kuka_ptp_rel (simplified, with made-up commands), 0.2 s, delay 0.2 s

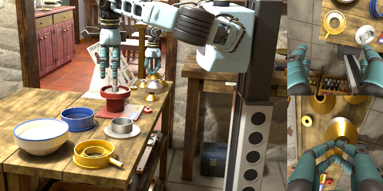R joints 74 109 -96 121 -97 69 10, 293 -471 120, 0 0 -100, -100 -5 0, 0, tips 19 -6 131, 19 8 131, -19 5 130, -19 -5 130. L joints 114 62 -100 106 104 -98 135, 447 272 329, 0 0 -100, 0 -100 0, 112, tips 19 66 131, 19 -66 131, -19 -66 131, -19 66 131. Torso joints 693. Base. Camera 342 1397 631, 0 -94 -33, -100 0 2

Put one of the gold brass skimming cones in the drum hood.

R: PTP_REL {A1 -0.76, A2 -0.75, A3 -1.10, A4 -0.74, A5 -0.71, A6 -1.72, A7 0.22}
